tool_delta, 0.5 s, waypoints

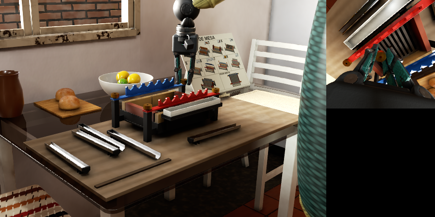R 77 307 1332, 0 100 0, -98 0 18, 24. Base. Camera 515, 0 30 95, 100 -2 0

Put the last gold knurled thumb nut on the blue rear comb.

R384520494499500426476 B500500500
